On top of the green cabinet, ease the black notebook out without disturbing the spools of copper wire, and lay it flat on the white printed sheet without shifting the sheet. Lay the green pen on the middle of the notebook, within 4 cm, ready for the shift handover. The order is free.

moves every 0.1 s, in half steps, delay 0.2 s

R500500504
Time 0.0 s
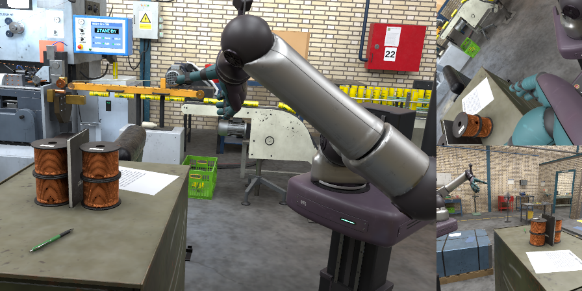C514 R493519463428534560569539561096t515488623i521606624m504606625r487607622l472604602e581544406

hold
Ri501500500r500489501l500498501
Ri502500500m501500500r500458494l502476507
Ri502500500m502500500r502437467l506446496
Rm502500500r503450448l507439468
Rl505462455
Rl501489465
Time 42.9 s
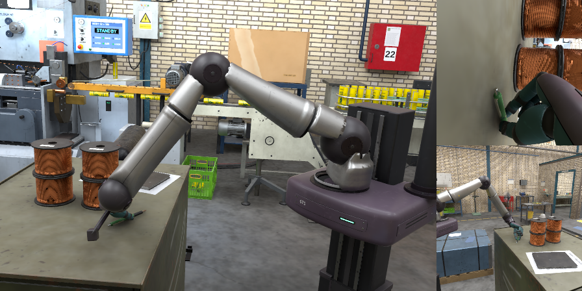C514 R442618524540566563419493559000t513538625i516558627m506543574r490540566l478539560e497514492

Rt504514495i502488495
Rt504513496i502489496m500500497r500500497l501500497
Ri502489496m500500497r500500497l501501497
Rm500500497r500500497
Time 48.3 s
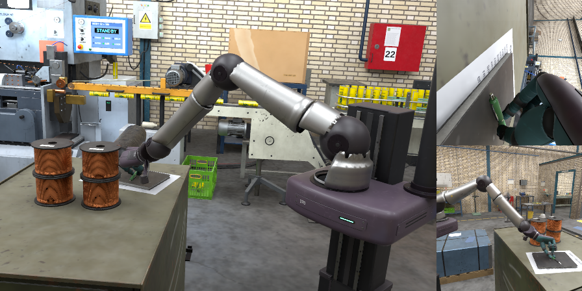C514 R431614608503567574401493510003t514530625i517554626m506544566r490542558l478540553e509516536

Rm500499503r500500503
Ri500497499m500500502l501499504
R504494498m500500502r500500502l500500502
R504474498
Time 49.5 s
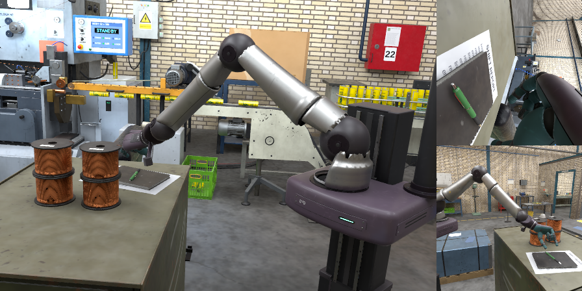C514 R435597604503567574401493510039t515509624i515584625m506543574r490540566l479539559e515500530

R576400443
R561420454e564430450
R547440466
R530464479
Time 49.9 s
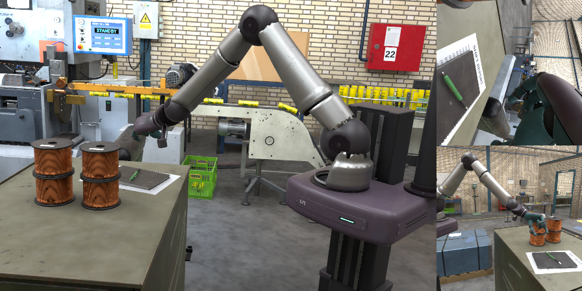C514 R446580595503567574401493510039t515509624i515584625m506543574r490540566l479539559e526483521

R517480489
hold
hold
hold
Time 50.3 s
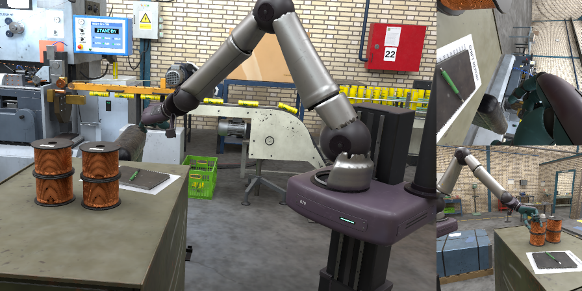C514 R452572591503567574401493510039t515509624i515584625m506543574r490540566l479539559e533477517

hold
hold
hold
hold
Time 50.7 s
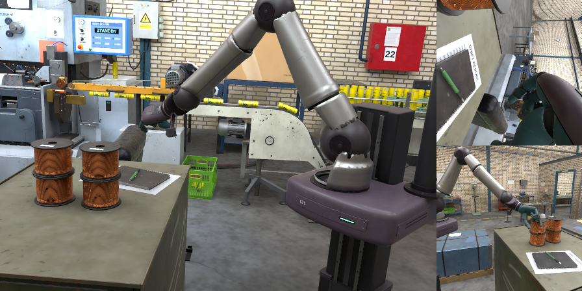C514 R452572591503567574401493510039t515509624i515584625m506543574r490540566l479539559e533477516

hold
hold
hold
hold
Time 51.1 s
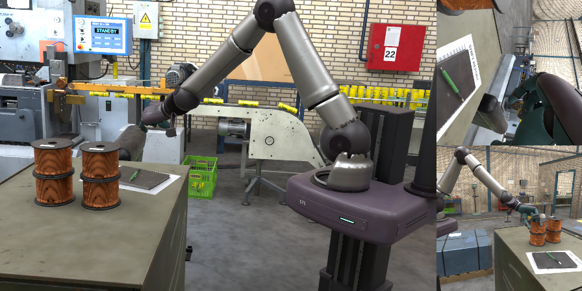C514 R452572591503567574401493510039t515509624i515584625m506543574r490540566l479539559e533477516

done
